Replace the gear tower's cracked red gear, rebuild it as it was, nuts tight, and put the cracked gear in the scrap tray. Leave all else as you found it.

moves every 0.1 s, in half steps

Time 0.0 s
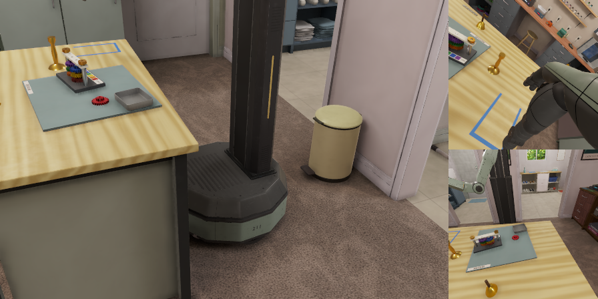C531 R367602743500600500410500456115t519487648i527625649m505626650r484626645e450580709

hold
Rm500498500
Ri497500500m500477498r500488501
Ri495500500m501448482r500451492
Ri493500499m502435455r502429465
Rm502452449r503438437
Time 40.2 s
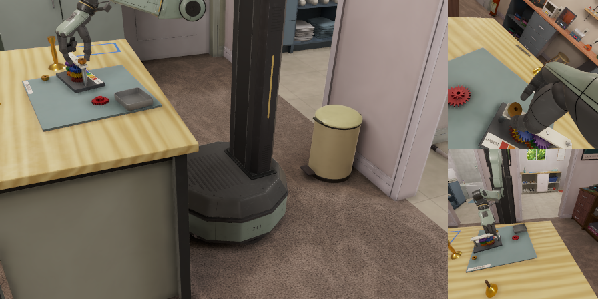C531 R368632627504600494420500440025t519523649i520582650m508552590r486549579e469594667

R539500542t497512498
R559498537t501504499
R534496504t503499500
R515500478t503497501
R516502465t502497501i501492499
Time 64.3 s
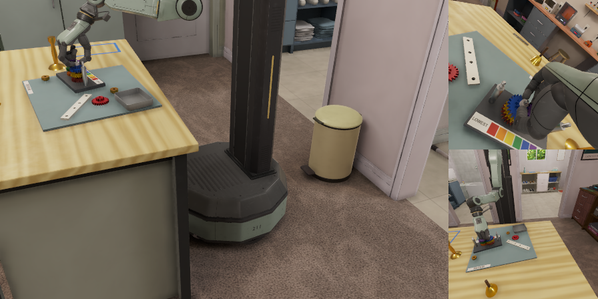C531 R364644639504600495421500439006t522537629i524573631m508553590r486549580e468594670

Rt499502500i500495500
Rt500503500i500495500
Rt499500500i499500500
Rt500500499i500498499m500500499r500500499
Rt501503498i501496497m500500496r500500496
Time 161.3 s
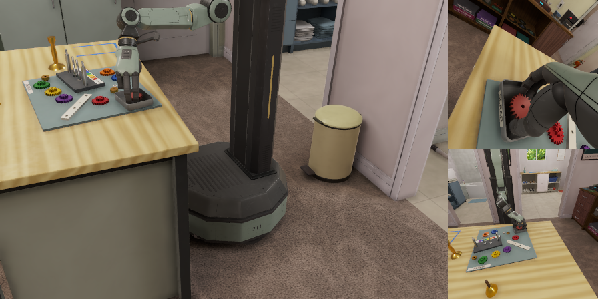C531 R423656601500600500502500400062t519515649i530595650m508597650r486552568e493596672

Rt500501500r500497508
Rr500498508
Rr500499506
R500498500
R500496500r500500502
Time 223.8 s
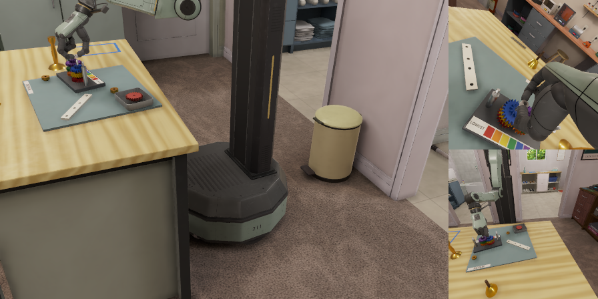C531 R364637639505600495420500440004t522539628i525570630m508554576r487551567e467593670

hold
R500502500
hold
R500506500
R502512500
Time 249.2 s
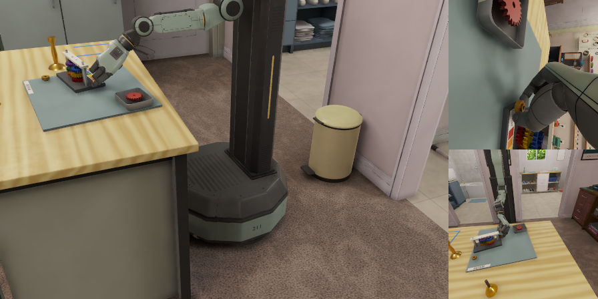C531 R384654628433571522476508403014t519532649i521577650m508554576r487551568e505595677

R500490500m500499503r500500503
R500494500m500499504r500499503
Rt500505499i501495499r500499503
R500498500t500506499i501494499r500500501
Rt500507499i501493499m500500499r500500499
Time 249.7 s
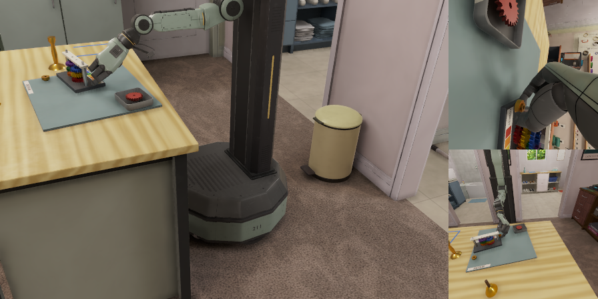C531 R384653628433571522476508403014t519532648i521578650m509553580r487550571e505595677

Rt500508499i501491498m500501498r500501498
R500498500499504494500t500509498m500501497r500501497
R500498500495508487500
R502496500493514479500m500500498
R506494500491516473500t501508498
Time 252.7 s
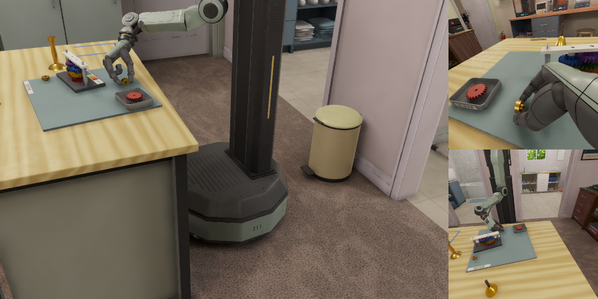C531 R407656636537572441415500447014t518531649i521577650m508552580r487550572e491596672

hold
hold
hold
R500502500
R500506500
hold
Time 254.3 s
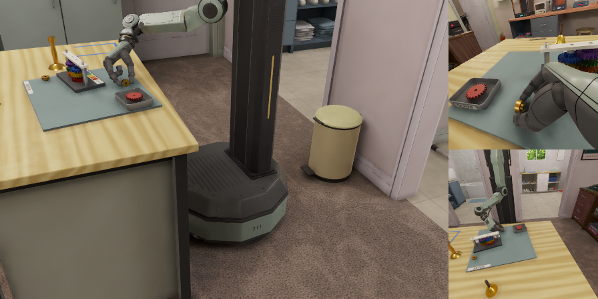C531 R407657636537571440415500448017t517530649i521579650m508553581r487550572e491596672

Rt501495500i499506500m500500502r500499502
Rt502497500m500499504r500499505
Rm500500506r500499506
Rt501501500m500500506r500499505
Rm500500503
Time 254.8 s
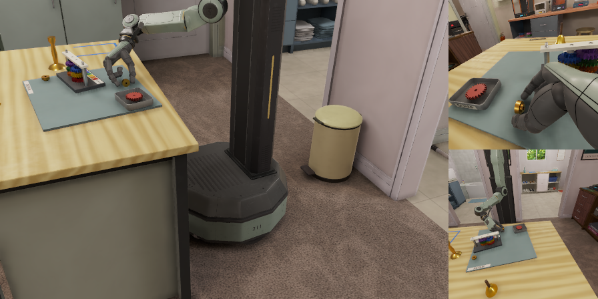C531 R407657636537571440415500448023t519526649i520585650m508552587r487549578e491596672

Rm500500503r500500502
Rr500500501
hold
hold
Rm500501500
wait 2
R500498498508500500500t500498500i499502500
R501496496516500500500
R500494494526500504500
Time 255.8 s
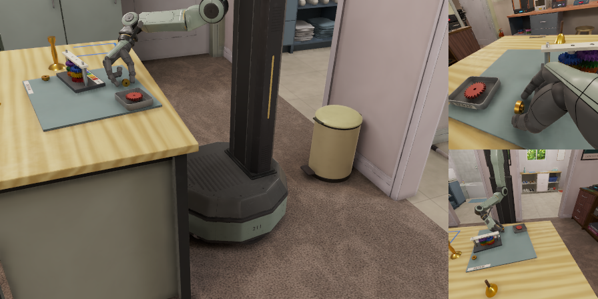C531 R407657636537574443415503448024t519526649i520586650m508553589r487548580e492596671

R502492493533500506500
R502492493534498506500
R502494493535498508500
R500494494533498510500
R502494493533496510500
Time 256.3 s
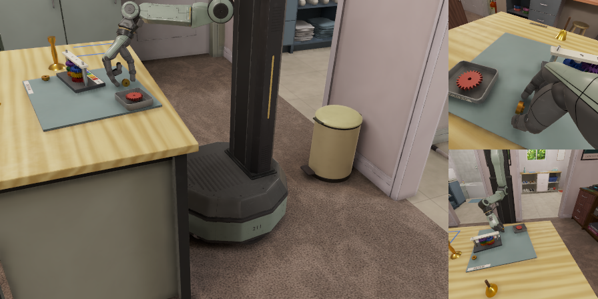C531 R408656635533589469415514449025t519525649i520587650m508553589r487548580e499596672

R502496493533496510500
R502496491532494511500
R502498491530494513500
R504498493529494515500
R505498495529494515500
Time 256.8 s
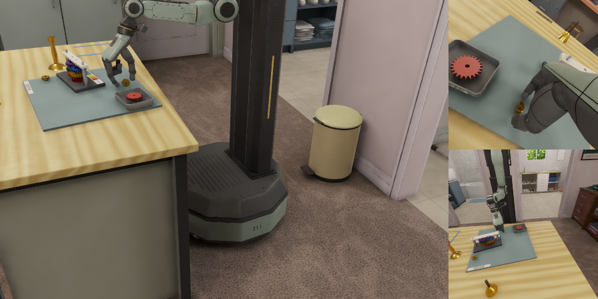C531 R408655635523597500415520451025t519525649i520587650m508553589r487548580e502596674

R504500493529494515500
R504500493527494518500
R505502495527494518500
R507504494526494520500
R507504494526496522500
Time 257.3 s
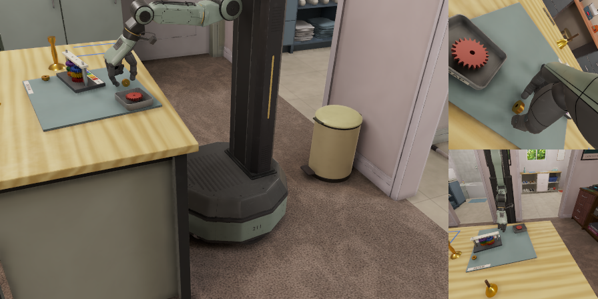C531 R408655634504596529414518452025t519525649i520587650m508553589r487548580e504595678

R505504495526496522500
R504504493526496522500
R507506494524496523500
R507506496523496525500
R505506497523498527500
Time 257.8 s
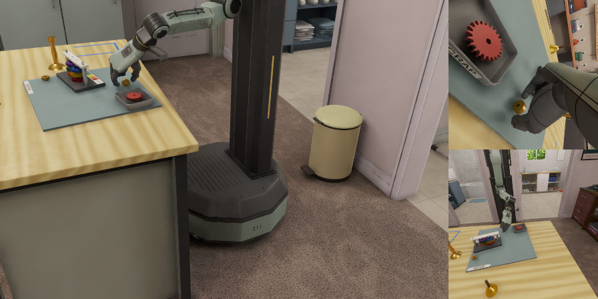C531 R409656633484585549413511452025t519525649i520587650m508553589r487548580e504595683

R505508495523498527500
R503506495518498522500
R503506497511500518500
R502504500505500511500
hold
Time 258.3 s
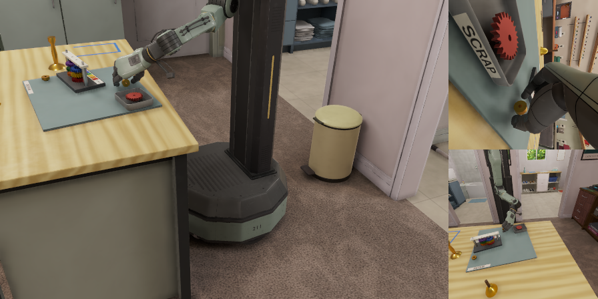C531 R409657633466571562412500452025t519525649i520587650m508553589r487548580e501595685

hold
hold
Rt500505500i500495500
Rt501507500i501493500
hold
Rt500506500i501493500
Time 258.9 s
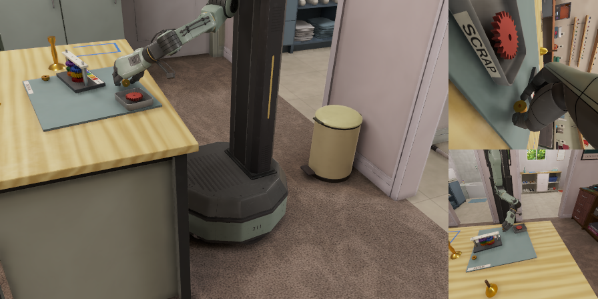C531 R409657633466571562412500452017t520531649i520581650m508553589r487548580e501595685

Rt500505500i501494500
Rt499505500i500494500
Rt500503499i500496499
Rt501507498i501493498m500500497r500500497
Rt502509497i501490497m500500496r500500496
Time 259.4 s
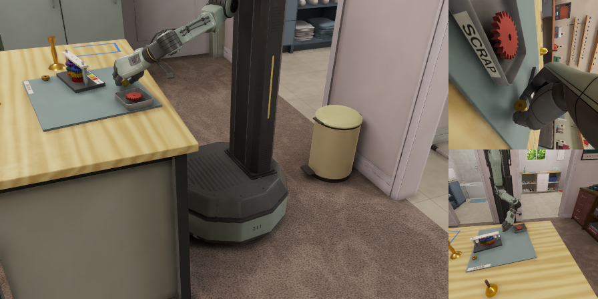C531 R409657633466571562412500452013t519533649i521578651m508553589r487548579e501595685

Ri501491497
Rt501511497i501490497m500500496r500500497
Rt501511498m500500496r500500497
Rr500500497
Rm500500496r500500497
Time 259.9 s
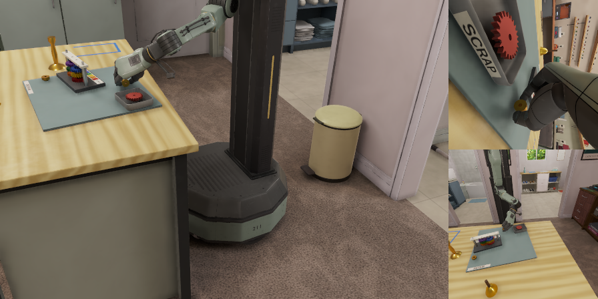C531 R409657633466571562412500452012t520534649i521577650m508553583r487549573e501595685

Rm500500496r500501497
R500496500
R498492499m500500497r500501497
R493488498493502496500
R489482497479502489500m500501497r500501498
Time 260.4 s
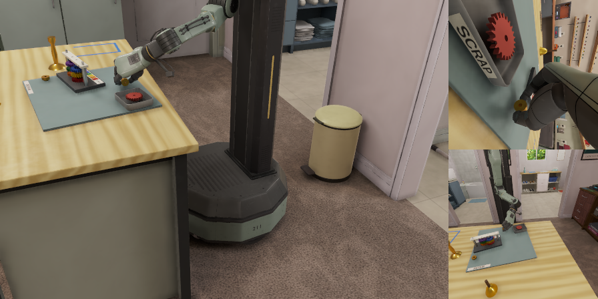C531 R408656633467573561412500453012t520534649i520577650m508553578r487550569e501595684

R487478497471502483500
R487478497469502483500r500502499
R488480493467502484500
R489484490467502484500
R489488488467502486500
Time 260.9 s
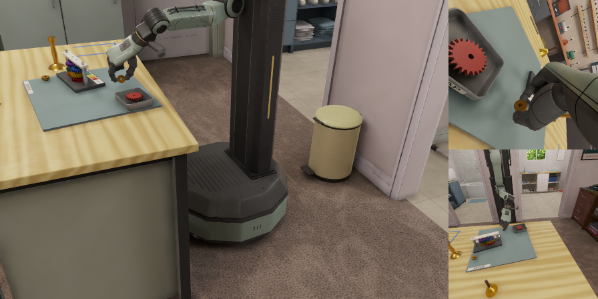C531 R406651630482591536411500454013t520534649i520578650m508554576r487552568e506595684

R489490488467504486500
R489492488467504484500
R489494488467502484500
R489498488467502486500
R491500488467502486500
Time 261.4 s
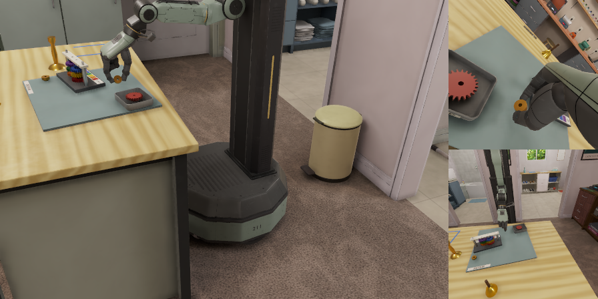C531 R403650625497600506410500457013t520534649i520578650m508554576r487552568e507595679

R493502487467502486500
R493504487467502484500
R493506487467504484500
R493508487467504486500
R495510489467502486500
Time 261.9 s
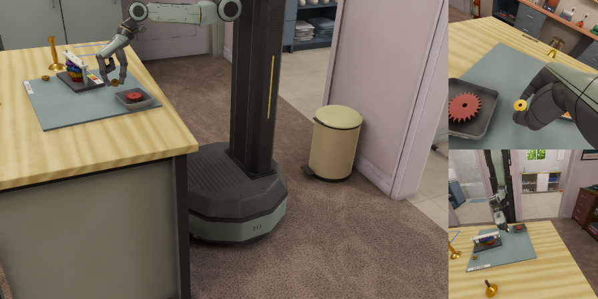C531 R402651620511596475409500459013t519534649i520578650m508554576r487552568e504596675

R496512491466502486500
R496514493466504486500
R496516493467502486500
R499518494467502486500
R497518497467502486500
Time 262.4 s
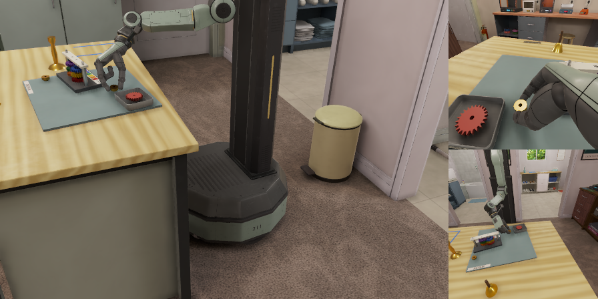C531 R401655617523581445408500461013t519534649i520578650m508554576r487552568e499596672

R498516499472502488500
R500512500484502494500
R502508500
hold
hold
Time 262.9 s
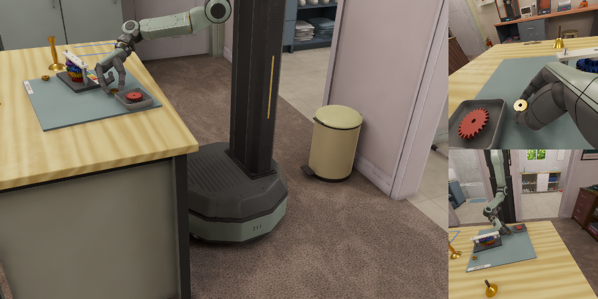C531 R401657616527571435408500462013t519534649i520578650m508554576r487552568e495596672

R500500500
hold
hold
R500504500
R500506500
R500504500
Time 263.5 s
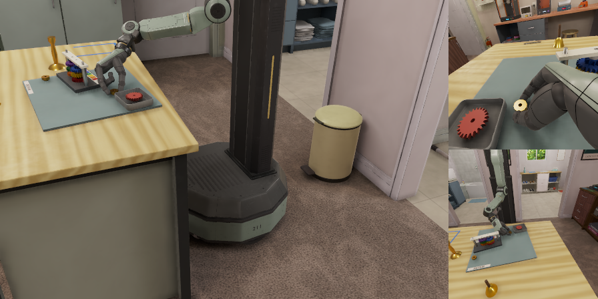C531 R401658616527571435408500462013t520534649i520578650m508554576r487552568e495596672

hold
hold
R501504498500500498500t500505499i501495499
Rt499500500i500499500
R502502500t500499500i500501500
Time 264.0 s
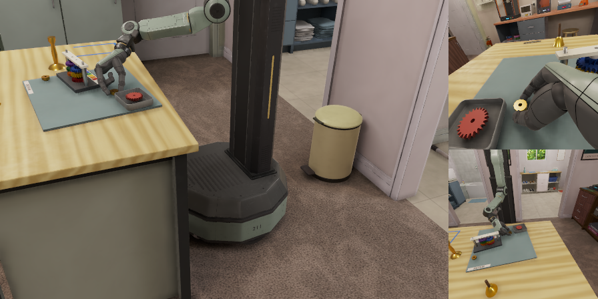C531 R401658616527571435408501462013t520534649i520579650m508554576r487552568e495596672

R501500498500500502500
R501498498505498505500t500498500i500500499
R501494498512496507500t500498500i500501500
R501490498517494510500t500494500i499504500m500500501r500500501
R501486496522490513500i499506500m500499506r500498505
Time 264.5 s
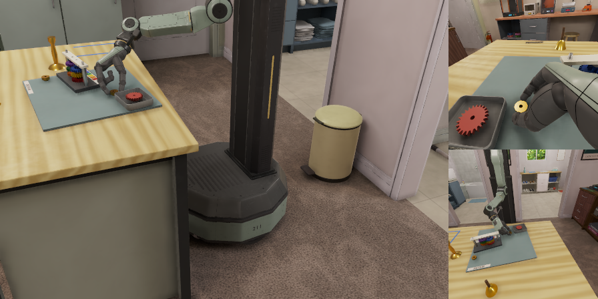C531 R401657616525579444409499458020t520529649i520582650m508554576r487552568e496596672

R501486496527488516500i499504500m500498509r500497508
R500486494529488515500t500499500i500502500m500498509r500497508
R502486493529488515500t499500500m500498505r500499506
R502486493527488518500m500499504r500500504
R503486495527488518500m500500503r500500503
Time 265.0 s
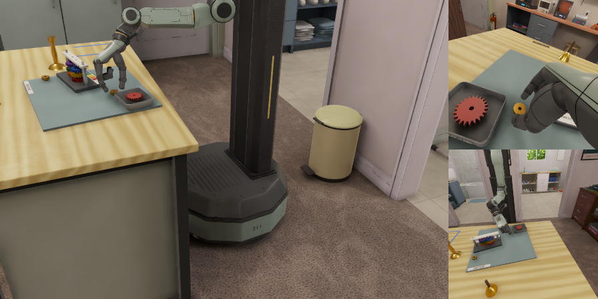C531 R402654616516594470415498447022t519527649i520585650m508551587r487549578e499596673

R503486495529490515500
R502486493527490516500m500501502
R502488493524490514500
R503492495519492510500m500501501
R501494496514494507500
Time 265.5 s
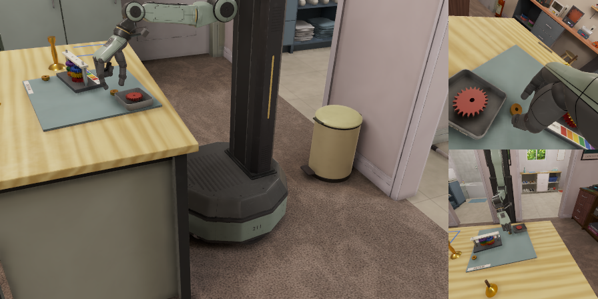C531 R402651615505600493420500440023t519527649i520585650m508552589r487548580e499596674

hold
hold
R500500500
hold
R500502500500500502500
R500516500
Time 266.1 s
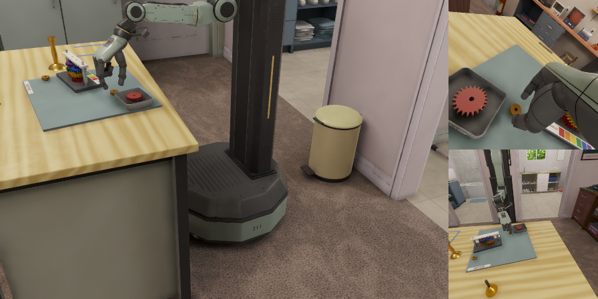C531 R402651615504600495420500440023t519527649i520585650m508552589r487548580e499596675

R500528498
R500530498
R500526500
hold
R502504500
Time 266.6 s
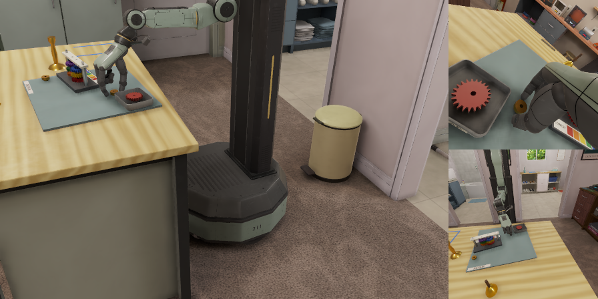C531 R402657615504600495420500440023t519527649i520585650m508552589r487548580e499596675

R500500500
hold
Rt500503500i500497500
Rt500506500i500494500
hold
Rt500505500i501494500
Rt500505500i501494500
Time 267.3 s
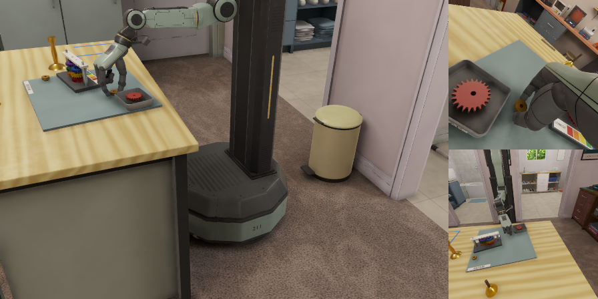C531 R402657615504600495420500440014t519532649i520580650m508552589r487548580e499596675

Rt500501500i501494500
Rt500503499i500496499
Rt501507498i501493498m500500498r500500497
Rt501511497i501492497m500500496r500500496
hold
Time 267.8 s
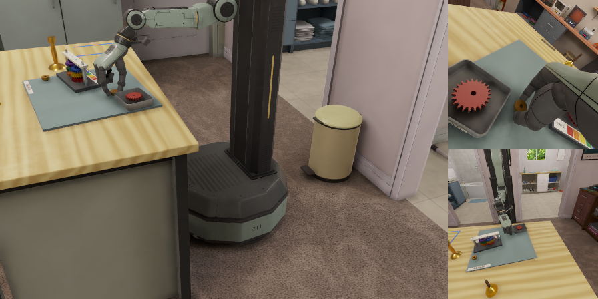C531 R402657615504600495420500440012t520533649i521577650m508552587r487549577e499596675

Rt501511498i501491498m500500496r500500497
Ri501490498m500500496r500500497
Rm500500496r500500497
Rm500500496r500500497
R500492500m500500496r500501497
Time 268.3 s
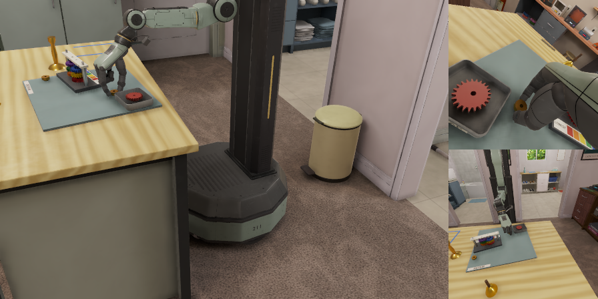C531 R402657615504600495420500440012t520534649i520578650m509552581r487549573e499596675

R500480500500498500500
R493456504500494500500m500500497r500501497
R483432506500488500500
R464418513500484500500m500501498r500501498
R448418521500482498500
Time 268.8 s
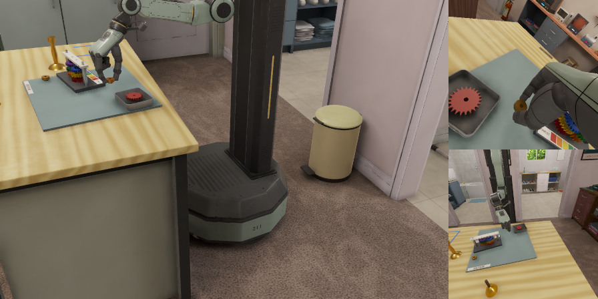C531 R398643617504600495425499433012t520534649i520578650m509553577r487550569e495596673

R433424527500482498500m500502499r499502499
R423434532502482500500
R420450533502482500500
R423466532500484500500
R444490524500490500500
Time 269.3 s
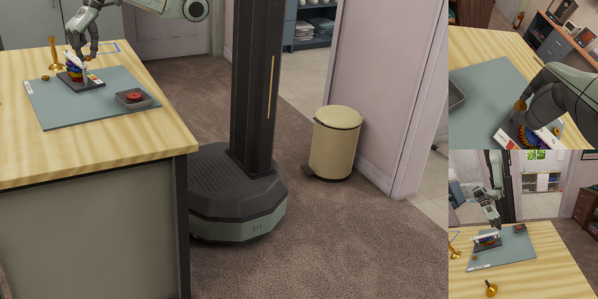C531 R378628625505600495438499422013t520534649i520578650m509554576r486552568e471594668

R470506514502494500500
R489508505
hold
hold
R500506500
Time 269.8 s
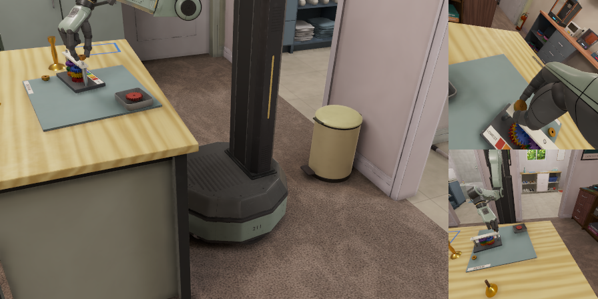C531 R373629627505600496440500420013t520534649i520578650m509554576r486552568e467593668

R500510500498500500500
R500516500
R500518500
R500512500
hold
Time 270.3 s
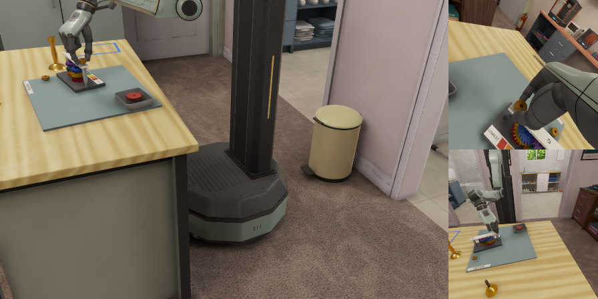C531 R373632627505600495440499420013t520534649i520577650m509554576r486552568e468593668

hold
R500502500500498500500t500505499i501495499
Rt499500500i500499500
Rt500499500i500501500
R502500500500504500500t500499500
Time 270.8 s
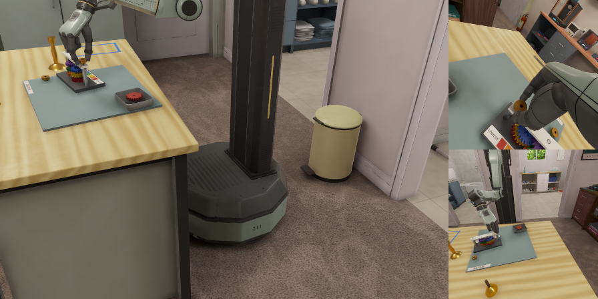C531 R373632627505600495441499419015t520533649i520579651m509554576r486552568e468593668

R506500492500516500500t500499500i500501500
R511500485500530500500t500499500i500501500
R514500482500536500500t500496500i499505500m500500501r500500501
R517500485500534500500i499504499m500499506r500498505
R528500503500520500500t500498499m499499507r501497508
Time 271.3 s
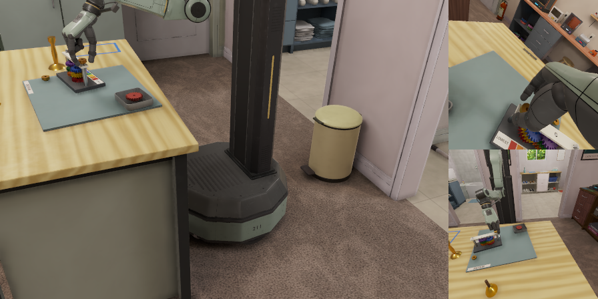C531 R376632624504600494424500435019t519530649i520582651m509554576r486552568e476595668

R532500521m499500507r501497508
R510500522t500501499i500499500m500500504r500499506
R483500515t500501500r500500504
R470500520m500500503r500500503
R471500532i499496500m500499505
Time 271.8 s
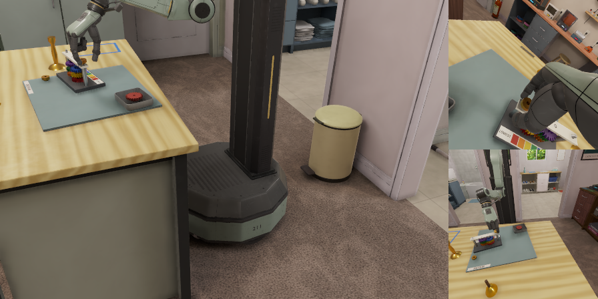C531 R377632627504600494421499439022t519529648i521588651m508553585r487549579e478595669

R483502539i499493499
R492500533i500490499m500500502
R468500496i501488498m500500501
R444500457i501490498
R465500459i500498499
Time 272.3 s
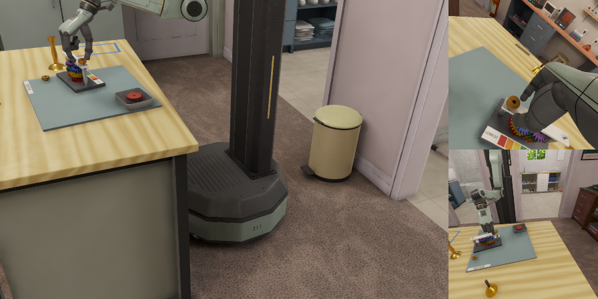C531 R369632629504600494421500439017t519529649i520579649m508552589r487548580e470594668

R505500480i499503500
R526500481i499504501
R530500470t506505500
R517500463t509507500
R510500465t510510499
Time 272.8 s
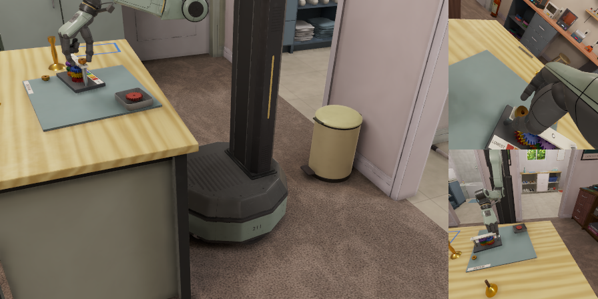C531 R372632622504600494421500439026t518522649i520582650m508553589r487548580e472594667

R532500504t506513499
R556500543t503509499
R536500543t498500500
R495500522t497496500
R472502519t496496500
